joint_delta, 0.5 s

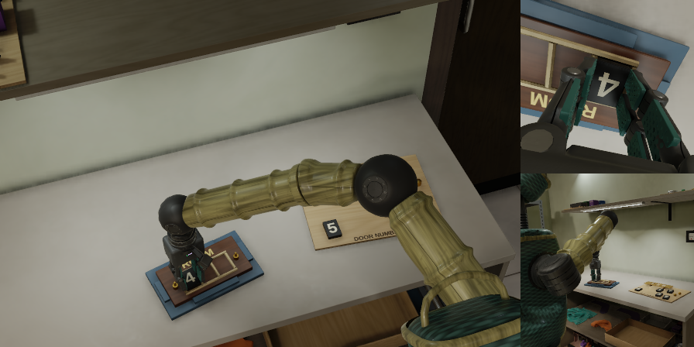R joints 116 -16 49 70 -43 -60 49, 736 323 872, 0 0 -100, -25 97 0, 35. Torso joints 579. Camera -345 388 2471, 63 -15 -76, -26 -97 -3

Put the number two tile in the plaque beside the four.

R502498499497502494499515
